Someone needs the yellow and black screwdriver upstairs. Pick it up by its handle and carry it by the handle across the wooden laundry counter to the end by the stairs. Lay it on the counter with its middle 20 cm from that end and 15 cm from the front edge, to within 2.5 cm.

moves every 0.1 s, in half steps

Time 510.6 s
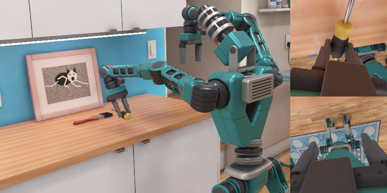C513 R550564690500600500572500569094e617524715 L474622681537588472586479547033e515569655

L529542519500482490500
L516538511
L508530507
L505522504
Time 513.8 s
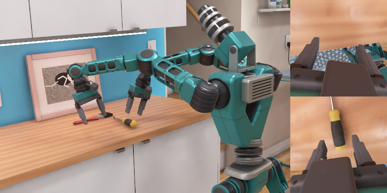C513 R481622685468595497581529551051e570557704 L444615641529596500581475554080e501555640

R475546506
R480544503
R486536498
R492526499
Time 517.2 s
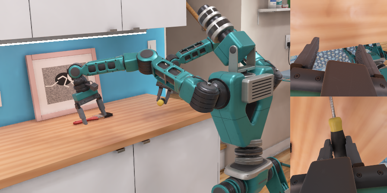C513 R516617725474594521593530480031e600541723 L444615641529596500581475554080e501555640

R553518555500538500500e534516529
R546530546500536500500e526524528
R536538535502536499500e511528522
R523540525502534499500e499532518
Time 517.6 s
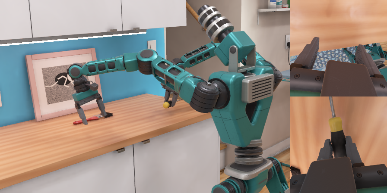C513 R527625736482594528582530452031e606546729 L444615641529596500581475554080e501555640

R513540515500522500500
R509534508
R506526505
R502518503
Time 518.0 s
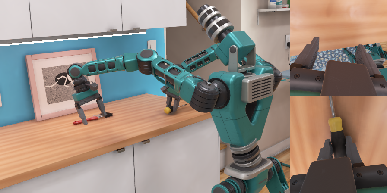C513 R529632738484594529579530447031e605551732 L444615641529596500581475554080e501555640

R501510502
hold
hold
R500502500499500498513
hold
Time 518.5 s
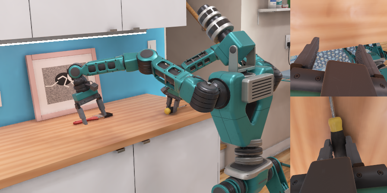C513 R529632738484594528579530447030e605551732 L444615641529596500581475554080e501555640

hold
hold
hold
hold
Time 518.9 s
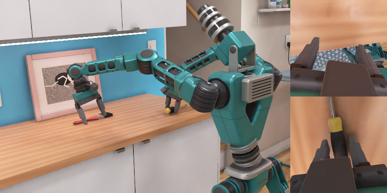C513 R529632738484595528579529447043e605552732 L444615641529596500581475554080e501555640

R503488498
R507468492
R512444486500500500536
R517422483
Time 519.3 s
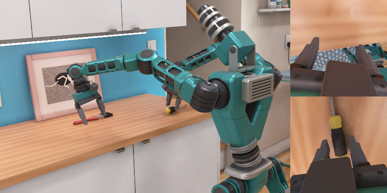C513 R531626737484595528579529447043e608548731 L444615641529596500581475554080e501555640

R517416480e531456485
R516420481
R512444486
R505476494
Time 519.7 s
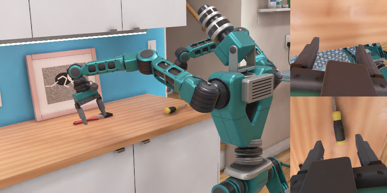C513 R534609733484595528579529447074e614541729 L444615641529596500581475554080e501555640

R500496500
hold
R500500500
hold
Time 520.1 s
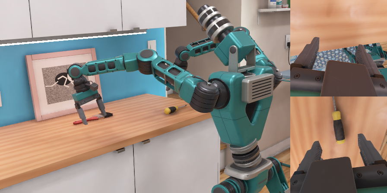C513 R534609733484595528579529447079e614540729 L444615641529596500581475554080e501555640

hold
hold
hold
hold
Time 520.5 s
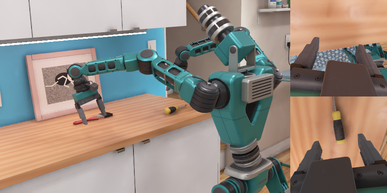C513 R534609733484595528579529447079e614540729 L444615641529596500581475554080e501555640

hold
hold
hold
hold
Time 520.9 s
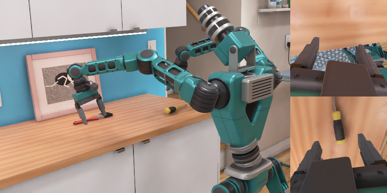C513 R534609733484595528579529447079e614540729 L444615641529596500581475554080e501555640

done
